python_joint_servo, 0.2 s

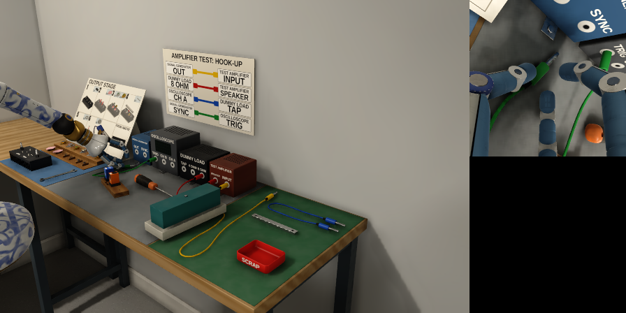R joints -79 62 -51 93 0 13 128, 598 334 36, 74 -11 -67, 20 -91 37, 29, tips 0 -22 146, 19 11 146, -20 11 146. Torso joints 533. Base. Camera 110 -1204 631, 51 79 -35, 84 -55 -1
arm.servo_j([-1.386, 1.088, -0.889, 1.625, -0.002, 0.235, 2.234])
arm.gripper.move(0.029)
arm.move_thumb(0.000, -0.022, 0.146)
arm.move_index(0.019, 0.011, 0.146)
arm.move_middle(-0.020, 0.011, 0.146)
torso.move(0.533)
base.move(0.000, 0.000, 0.000)

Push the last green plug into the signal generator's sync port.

arm.servo_j([-1.376, 1.110, -0.893, 1.588, 0.012, 0.270, 2.249])
arm.move_index(0.019, 0.010, 0.146)
arm.move_middle(-0.019, 0.011, 0.146)
